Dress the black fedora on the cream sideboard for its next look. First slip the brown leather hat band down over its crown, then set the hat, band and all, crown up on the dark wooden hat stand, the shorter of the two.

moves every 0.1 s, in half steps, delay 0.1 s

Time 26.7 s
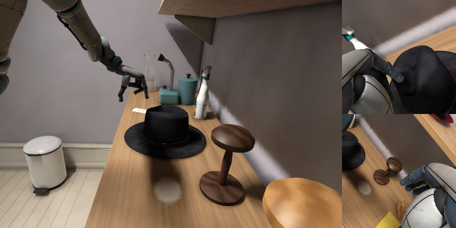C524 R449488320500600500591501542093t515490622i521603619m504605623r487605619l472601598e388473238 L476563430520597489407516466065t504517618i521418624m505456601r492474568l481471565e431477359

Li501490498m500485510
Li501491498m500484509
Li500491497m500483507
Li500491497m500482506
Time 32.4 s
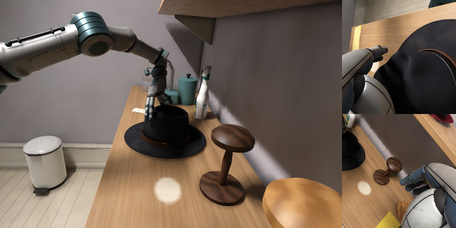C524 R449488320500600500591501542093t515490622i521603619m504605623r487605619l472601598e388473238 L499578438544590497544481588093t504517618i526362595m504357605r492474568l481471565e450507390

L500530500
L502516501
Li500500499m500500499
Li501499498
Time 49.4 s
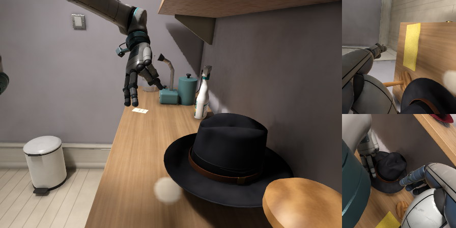C524 R449488320499600500591501542093t515490622i521603619m504605623r487605619l472601598e388473238 L493541373557581491529490595093t517520618i527360592m504353599r492474568l481471565e424478338

hold
hold
L500500500
hold
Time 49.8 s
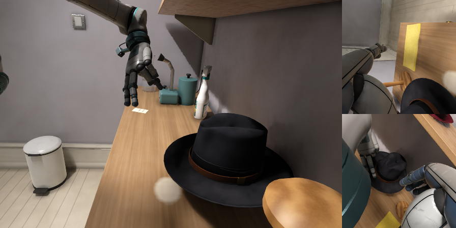C524 R449488320500600500591501542093t515490622i521603619m504605623r487605619l472601598e388473238 L493541373557582491529490595093t517520618i527360592m504353599r492474568l481471565e424478338

hold
hold
hold
hold
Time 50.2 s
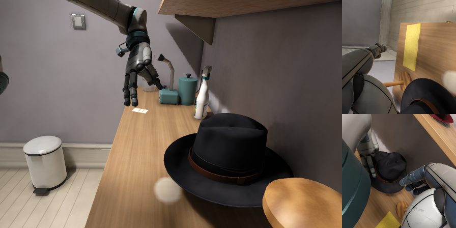C524 R449488320500600500591501542093t515490622i521603619m504605623r487605619l472601598e388473238 L493541373557582491529490595093t517520618i527360592m504353599r492474568l481471565e424478338

done
